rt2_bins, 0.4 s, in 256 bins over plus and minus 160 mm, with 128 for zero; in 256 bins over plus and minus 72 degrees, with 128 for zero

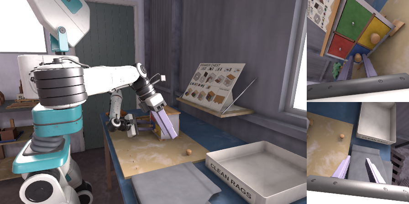R 451 -363 183, 45 -14 -88, 0 -99 15, 55. L 523 61 53, 91 33 -26, 0 -63 -78, 32. Base. Camera 167 -932 448, 35 91 -22, 93 -36 0

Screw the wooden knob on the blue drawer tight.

0 128 128 128 128 128 128 146 127 129 128 85 129 128 176 128 128 128
